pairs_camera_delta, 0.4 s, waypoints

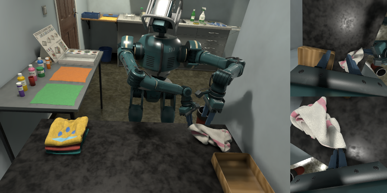R 274 164 1159, 21 93 29, -72 35 -60, 4. L 283 102 882, -15 85 51, -2 -52 85, 50. Base. Camera 1540, 8 -85 -52

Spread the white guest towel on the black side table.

R: position x=-23 y=-26 z=-13 rotation rx=+1.3 ry=-12.4 rz=-5.9 grip=-4 | L: position x=+1 y=-1 z=+0 rotation rx=-0.1 ry=-0.2 rz=+0.3 | base forward=+0 left=+0 turn_left=+0.0
